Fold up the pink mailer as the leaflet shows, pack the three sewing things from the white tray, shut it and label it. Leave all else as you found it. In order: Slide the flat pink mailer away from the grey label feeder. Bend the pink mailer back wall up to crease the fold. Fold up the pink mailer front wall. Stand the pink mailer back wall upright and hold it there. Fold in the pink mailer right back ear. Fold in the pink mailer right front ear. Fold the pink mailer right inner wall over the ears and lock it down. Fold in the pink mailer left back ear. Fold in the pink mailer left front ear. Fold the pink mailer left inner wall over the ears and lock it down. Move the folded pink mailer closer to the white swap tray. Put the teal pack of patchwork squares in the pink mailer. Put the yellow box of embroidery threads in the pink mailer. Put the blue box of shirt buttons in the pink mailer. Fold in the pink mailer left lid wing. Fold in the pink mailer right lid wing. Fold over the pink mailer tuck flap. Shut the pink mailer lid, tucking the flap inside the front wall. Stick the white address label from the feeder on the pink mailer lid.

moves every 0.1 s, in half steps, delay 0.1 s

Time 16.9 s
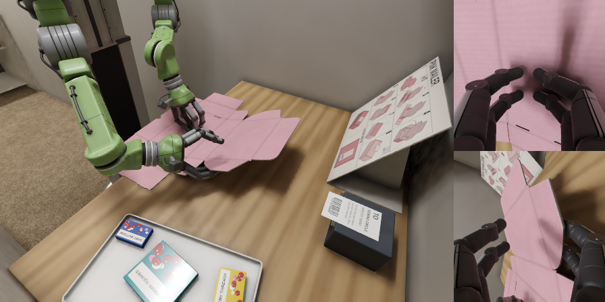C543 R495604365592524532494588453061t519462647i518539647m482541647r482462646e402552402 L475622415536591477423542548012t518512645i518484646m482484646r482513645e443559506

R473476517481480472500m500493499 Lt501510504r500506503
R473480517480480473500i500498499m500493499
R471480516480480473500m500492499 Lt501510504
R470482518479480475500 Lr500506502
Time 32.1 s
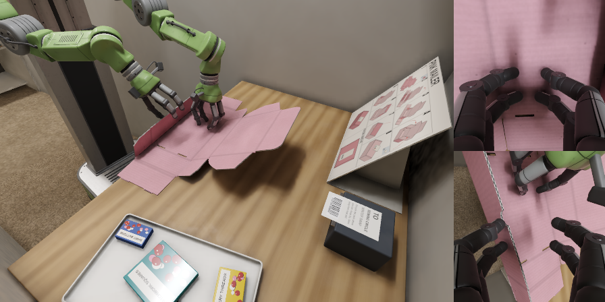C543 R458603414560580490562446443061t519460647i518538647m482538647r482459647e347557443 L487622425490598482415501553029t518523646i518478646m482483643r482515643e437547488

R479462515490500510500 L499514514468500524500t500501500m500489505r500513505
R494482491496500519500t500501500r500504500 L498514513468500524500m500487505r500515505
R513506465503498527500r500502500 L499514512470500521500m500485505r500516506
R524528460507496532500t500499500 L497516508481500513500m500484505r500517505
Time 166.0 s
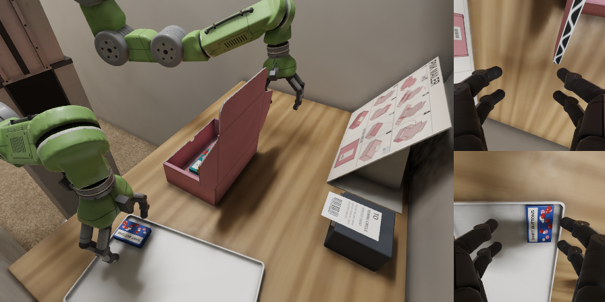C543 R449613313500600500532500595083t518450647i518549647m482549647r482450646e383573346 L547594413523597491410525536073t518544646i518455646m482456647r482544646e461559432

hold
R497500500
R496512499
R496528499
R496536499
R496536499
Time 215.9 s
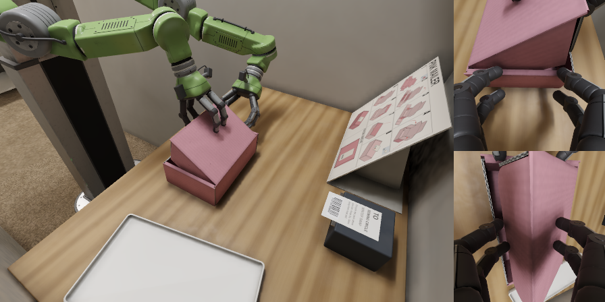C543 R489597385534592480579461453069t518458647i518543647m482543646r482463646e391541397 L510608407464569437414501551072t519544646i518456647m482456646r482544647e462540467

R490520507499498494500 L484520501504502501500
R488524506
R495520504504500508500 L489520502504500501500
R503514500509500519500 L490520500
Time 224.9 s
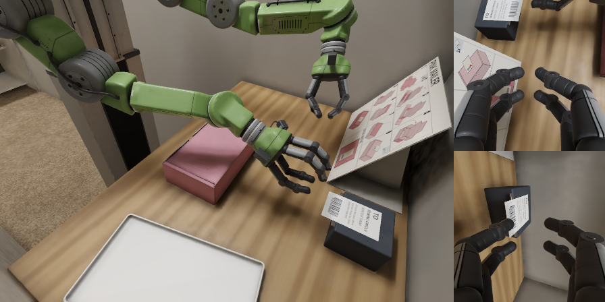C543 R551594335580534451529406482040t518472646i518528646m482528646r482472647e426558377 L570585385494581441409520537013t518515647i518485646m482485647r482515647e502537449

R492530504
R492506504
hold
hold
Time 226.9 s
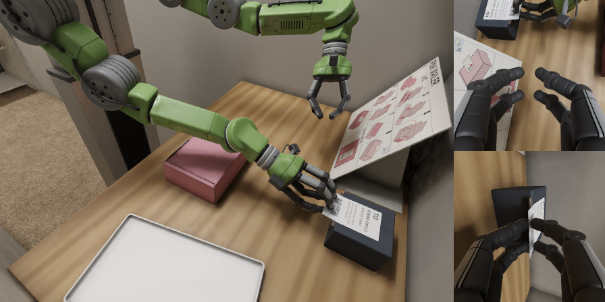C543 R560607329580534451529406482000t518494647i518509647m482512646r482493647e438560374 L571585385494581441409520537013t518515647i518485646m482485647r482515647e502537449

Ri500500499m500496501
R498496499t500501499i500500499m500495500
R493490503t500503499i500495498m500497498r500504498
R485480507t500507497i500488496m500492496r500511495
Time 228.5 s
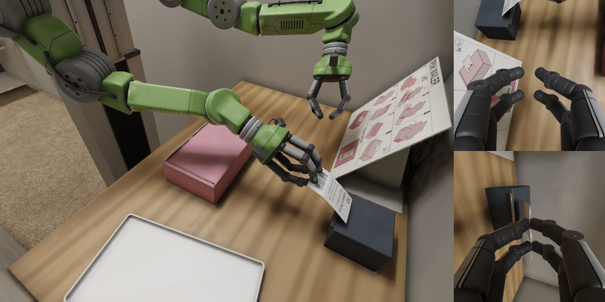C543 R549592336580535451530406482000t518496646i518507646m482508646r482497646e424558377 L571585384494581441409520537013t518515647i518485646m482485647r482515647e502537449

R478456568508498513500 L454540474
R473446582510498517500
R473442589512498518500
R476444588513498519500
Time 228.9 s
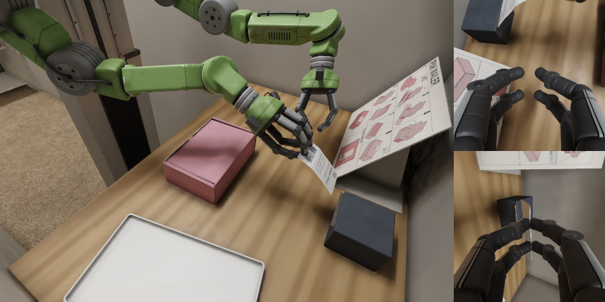C543 R545582351576545454539411477000t518496646i518507646m482508646r482497646e420554379 L564592380495581441409521536013t518515647i518485646m482485647r482515647e496541449

R479446584512498518500
R480452572510498517500
R483462557508498513500e513470507 L497498500e501502498
R487472542506498509500e508480503 Le501500498
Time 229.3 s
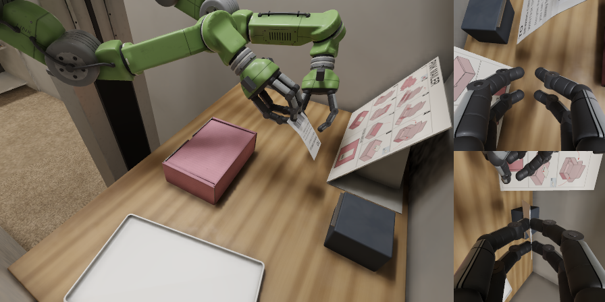C543 R540572368571558459550418471000t518496646i518507646m482508646r482497646e420549380 L564592380495580441409520536013t518515647i518485646m482485647r482515647e497541449

R491484523504500505500
R495494506502500504500
hold
hold
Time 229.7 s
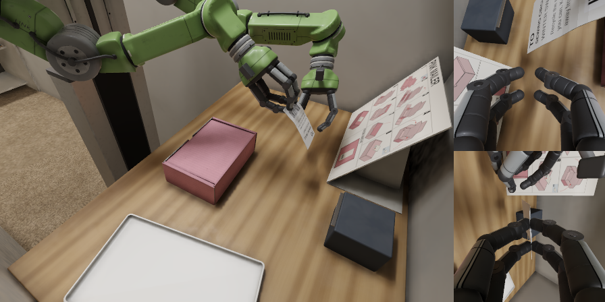C543 R539570372569561461553421470000t518496646i518507646m482508646r482497646e422546381 L564592380495580441409521536013t518515647i518485646m482485647r482515647e496541449

B499500500
B493497500
B482491500
B468484499
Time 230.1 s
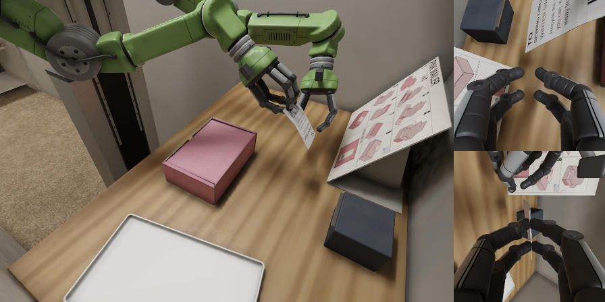C543 R537570372568562461554422469000t518496646i518507646m482508646r482497646e418546381 L562593381494580441409520536013t518515647i518485646m482485647r482515647e493541449

B457478499
B450474499
B446472499
B446473499
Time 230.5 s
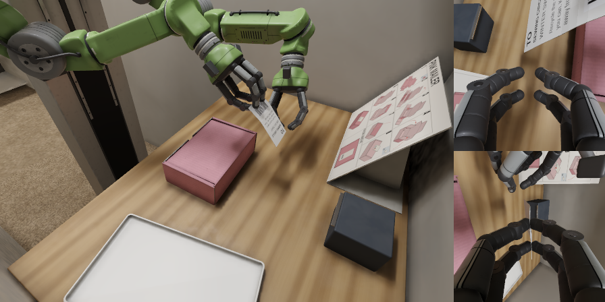C543 R516569373569561461553421469000t518496646i518507646m482508646r482497646e401546382 L540592382495580441409521536013t518515647i518485646m482485647r482515647e476541450

B449475499
B457478500
B467483500
B480489500
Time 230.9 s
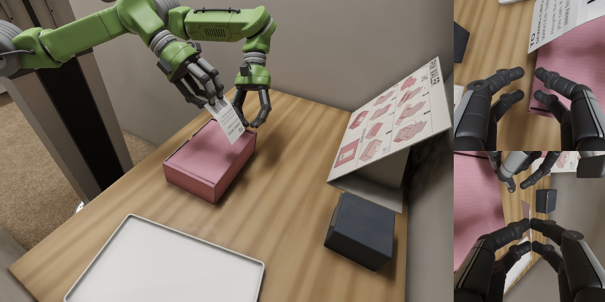C543 R492569375569561461553421469000t518496646i518507646m482508646r482497646e378546384 L517592383495580441409521536013t518515647i518485646m482485647r482515647e453541451

B492496499
hold
hold
hold
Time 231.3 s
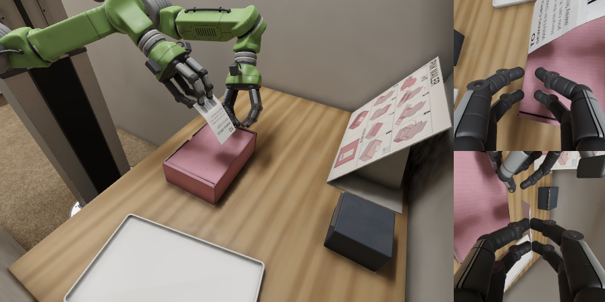C543 R489570374568561461553421469000t518496646i518507646m482508646r482497646e372546384 L514592383495581441409521536013t518515647i518485646m482485647r482515647e447541452

Ri500483491m500485493r500514493
hold
hold
hold
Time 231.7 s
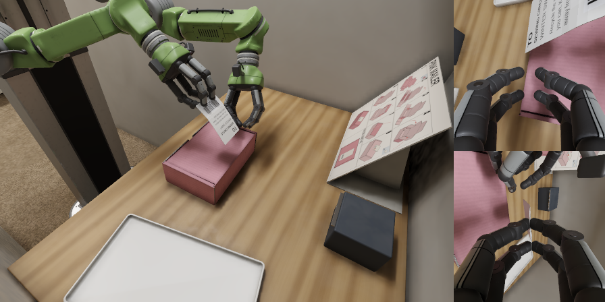C543 R489570375568562461553421469000t518496646i518507646m482508646r482497646e372546384 L514592383495580441409521536013t518515647i518485646m482485647r482515647e447541452

hold
hold
R500504500
R500524500 L502500497
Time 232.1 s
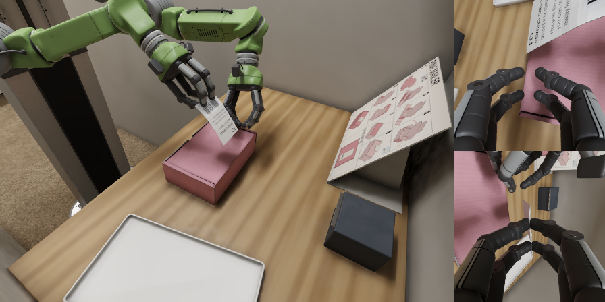C543 R490570374568562461553421469000t518496646i518507646m482508646r482497646e372546384 L514592383494580441409520537013t518515647i518485646m482485647r482515647e447541452

R501546498 L506502495500500500500
R504558495
R505556496 L501500498
R502536497
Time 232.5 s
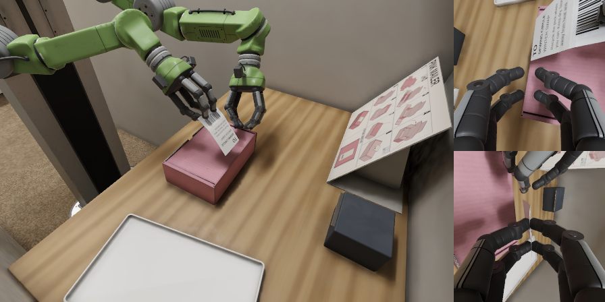C543 R491580374568562461553421469000t518496646i518507646m482508646r482497646e372548384 L515593382494580441409520537013t518515647i518485646m482485647r482515647e449541451

hold
hold
hold
hold
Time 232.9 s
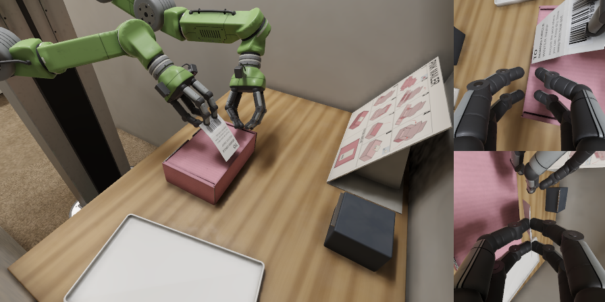C543 R491583374568562461553421469000t518496646i518507646m482508646r482497646e372549384 L516593382494580441409520537013t518515647i518485646m482485647r482515647e449541451

hold
L496500499
hold
hold
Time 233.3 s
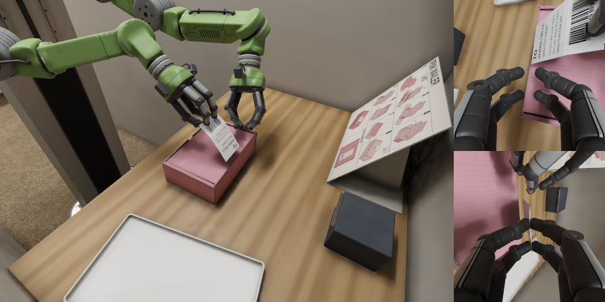C543 R491583374568562461553421469000t518496646i518507646m482508646r482497646e372549384 L515593382494581441409520537013t518515647i518485646m482485647r482515647e449541451

hold
R491516499
R488534496500498500500
R483538500
R481530506 L497498498
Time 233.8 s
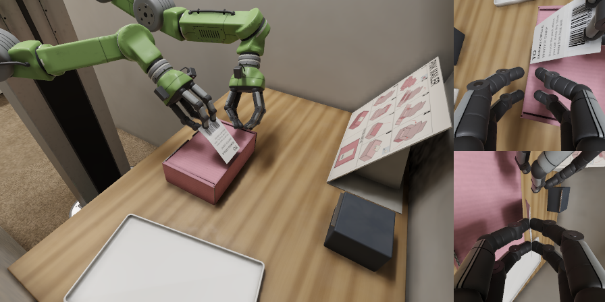C543 R490586373568562461554421469000t518496646i518507646m482508646r482497646e371550384 L515593382494580441409520537013t518515647i518485646m482485647r482515647e448541451

R481528509 L491498489
R483528510501500498500 L485500477
R481526509 L477502464
R484524508 L473504456
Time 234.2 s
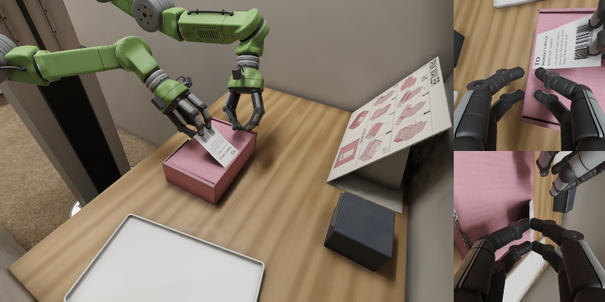C543 R487593375569562461553421470000t518496646i518507646m482508646r482497646e368551384 L514593380494580441409520537013t518515647i518485646m482485647r482515647e448541450

R488520506 L471504452
R489516505 L470504449
R493510503 L471508452
L473514456
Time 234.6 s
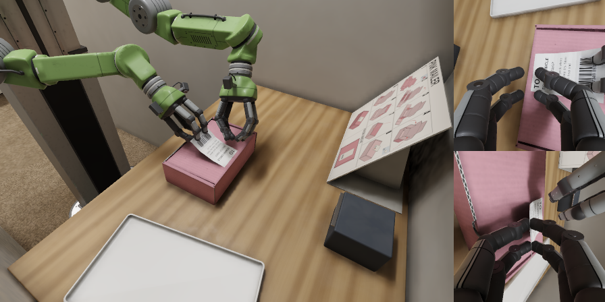C543 R484598376569561462553421469000t518496646i518507646m482508646r482497646e366552383 L508594369494581441409520537013t518515647i518485646m482485647r482515647e446541447

L479524468
L486532482499500502500
L493532493
L497524498
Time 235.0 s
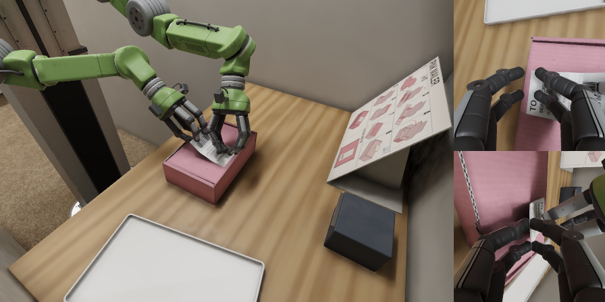C543 R484598376569561462553421469000t518496646i518507646m482508646r482497646e366553383 L504599362494581441409520537013t518515647i518485646m482485647r482515647e445542444

L497514500
L496510502
Lr500502502
Lr500503502
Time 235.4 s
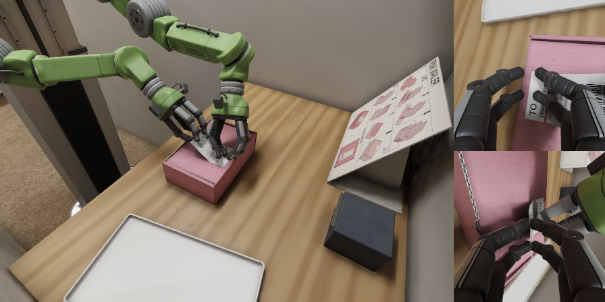C543 R484598376569561462553421469000t518496646i518507646m482508646r482497647e366553383 L504602362494580441409520536013t518515647i518485646m482485647r482513645e446543444

Rt500508496i500486493m500489495r500511495 Lr500504503
Rt500503499i500495498m500496499r500504499
Rt500499500i500501500m500501500r500499500 Lr500505503
Rt500499500i500501500m500501500r500499500
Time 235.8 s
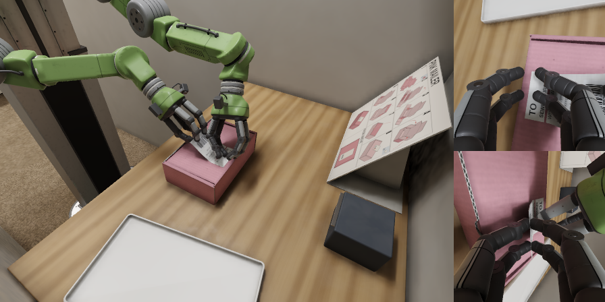C543 R484598376569561462553421469000t518496647i518507646m482508646r482496647e366553383 L504602362494580441409520536013t518515647i518485646m482485647r482513645e446543444

Rt500498500i500502500m500502500r500498500 Lr500506503
Rt500498500i500502500m500503500r500498500
Rt500493500i500505500m500506500r500492500 Lr500507503
Rt500486499i500511500m500511500r500485499
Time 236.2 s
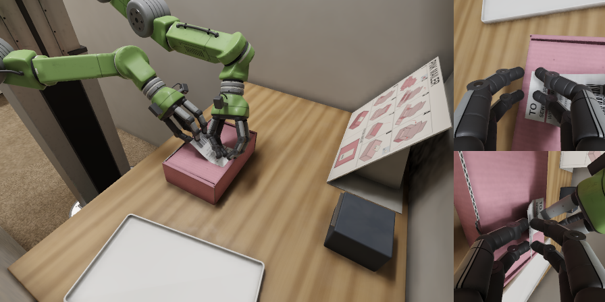C543 R484598376569561462553421469000t518493647i518509647m482511647r482494647e366553383 L504601362494580441409520536013t518515647i518485646m482485647r482513646e446543444

Rt500482499i500513500m500513500r500480498 Lr500507504
Rt500484498i500509500m500509500r500482498 Lr500507504
Rm500503500r500488498 Lr500507504
Rt500495499r500493498
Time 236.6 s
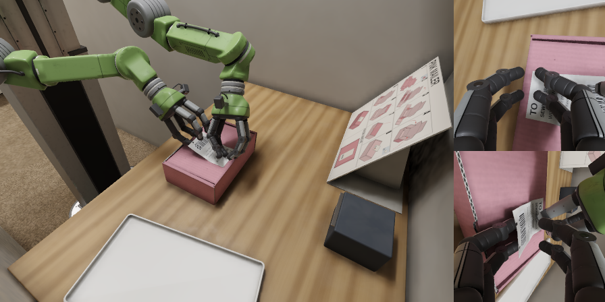C543 R484598376569561462553421469030t518475646i518521647m482523647r482475646e366553383 L504601362494580441409520536013t518515647i518485646m482485647r482514646e446543444

Rt500502500i500494499m500495499r500504499 Lr500507503
Rt500509499i500488496m500489497r500514498
Rt500514498i500483494m500484495r500520496
Rm500487495r500515496 Lr500508503
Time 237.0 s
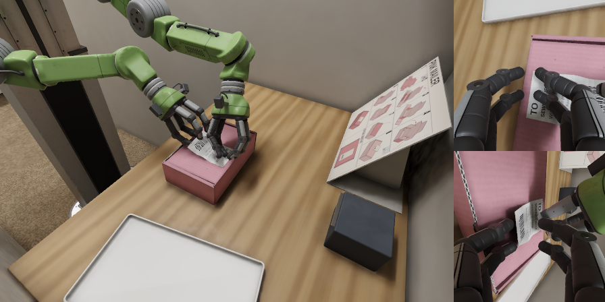C543 R484598376569561462553421470027t518474645i518517645m482519646r482476645e366553383 L504601362494580441409520536013t518515647i518485646m482485647r482514646e446543444

Rt500498502i500511503m500509503r500495502
Rr500489504
Rm500513504r500487504
Rr500491502 Lr500509503
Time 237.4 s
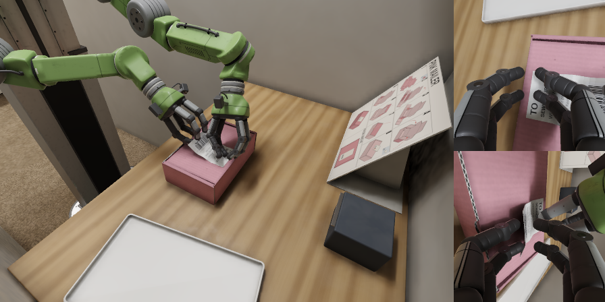C543 R484598376569561462553421469025t518478646i518519646m482519646r482479647e366553383 L504601362494580441409520536013t518515647i518485646m482485647r482514646e446543444

hold
hold
Rr500499500
R496498502t500494500i500506500m500506500r500494499 Lr500510504
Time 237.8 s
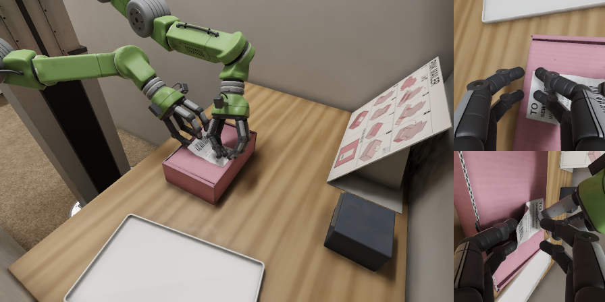C543 R484598376569561462553421469029t518477647i518522646m482522647r482473648e366553383 L504601362494580441409520536013t518515647i518485646m482485647r482514646e446543444

R488496506t500493500i500508500m500507500r500492499
R477494511
R468492517r500494499
R467490518r500500499
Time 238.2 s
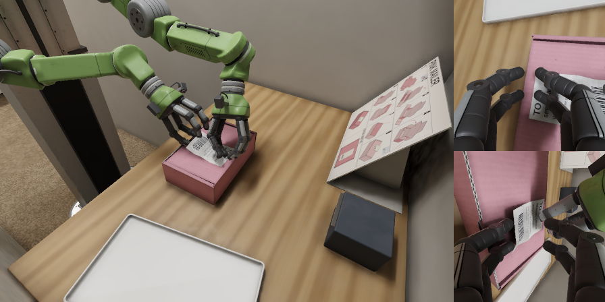C543 R482598377569561462553421469042t518471647i518529646m482528647r482468647e364552383 L504601361494580441409520536013t518515647i518485646m482485647r482515647e446543444

R472490515m500501500r500503500
R483490510502500504500r500504500 L496504502r500511503
R500492503506500512500 L496492502r500512503
R515494493510500520500r500502500 L504470515r500512503
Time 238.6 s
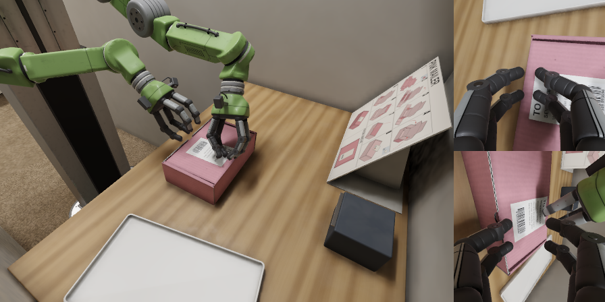C543 R476595380569562462554422469044t518470647i518530646m482530647r482468647e360552382 L504601362494580441409520536013t518515647i518485646m482485647r482514647e446543444

R523494489515502528500 L515442538
R523494489518502533500 L528434564r500495499
R524494490518500533500 L534450583r500491497
R524498488518500533500 L538468594
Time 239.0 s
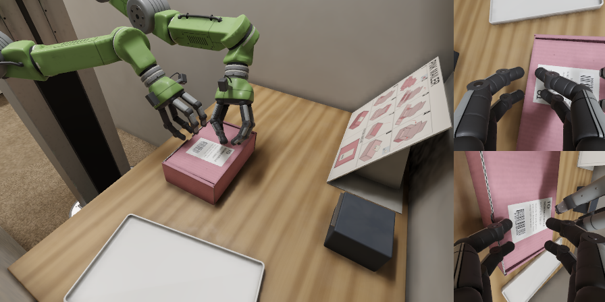C543 R480595378555577469567437461044t518470647i518530646m482530647r482470647e370548384 L507592369494580441409520536013t518515647i518485646m482485647r482524649e445541447

R525500486518500533500 L540476595r500495498
R525504486520500534500 L541478596
R522508486519500531500 L540478595r500499500
R518512488519502531500 L538478591
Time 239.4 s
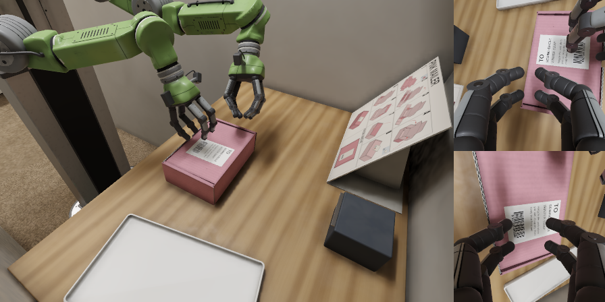C543 R485596376535592480580460455044t518470647i518530646m482530647r482470647e386543384 L516586389494580440409520536013t518515647i518485646m482485647r482516646e448539454

R514516491518502533500 L534478583501502498500
R511520491518500533500 L527482569
R510522493518500533500 L521486552
R504520495514500525500 L511490533
